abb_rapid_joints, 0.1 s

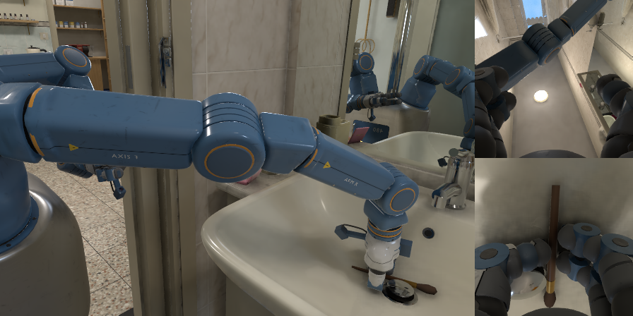R joints 37 76 11 32 -20 51 -46, 616 -496 752, 27 4 -96, 92 27 27, 4, tips 0 -14 106, 15 13 111, -15 13 111. L joints 26 72 26 139 100 60 55, 289 -116 973, 18 -95 24, 98 18 0, 81, tips 0 52 116, 15 -51 117, -15 -51 117. Torso joints 156. Camera -6 -704 1196, 66 67 -33, 72 -69 2
T_ROB_R: MoveAbsJ [36.9,75.7,11.4,31.7,-19.6,50.9,-45.9], vmax, fine, tool0;
T_ROB_R: g_MoveTo 4.5;
T_ROB_R: Set_thumb [0.0,-14.1,106.1];
T_ROB_R: Set_index [15.3,12.9,110.8];
T_ROB_R: Set_middle [-14.9,13.1,111.0];
T_ROB_L: MoveAbsJ [25.9,72.2,25.9,139.4,99.5,60.2,55.2], vmax, fine, tool0;
T_ROB_L: g_MoveTo 80.5;
T_ROB_L: Set_thumb [0.0,51.9,115.5];
T_ROB_L: Set_index [15.0,-51.3,117.1];
T_ROB_L: Set_middle [-15.0,-51.0,117.4];
Set_torso [156.1];

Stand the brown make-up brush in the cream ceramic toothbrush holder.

T_ROB_R: MoveAbsJ [37.0,76.5,11.6,30.7,-19.4,51.2,-46.2], vmax, fine, tool0;
T_ROB_R: g_MoveTo 0.0;
T_ROB_R: Set_thumb [0.0,-11.9,108.0];
T_ROB_R: Set_index [15.3,5.9,110.8];
T_ROB_R: Set_middle [-14.9,13.1,108.9];
T_ROB_L: MoveAbsJ [25.8,72.2,26.0,139.3,99.6,60.2,55.3], vmax, fine, tool0;
T_ROB_L: Set_index [15.3,-51.2,117.0];
T_ROB_L: Set_middle [-14.8,-50.8,117.4];
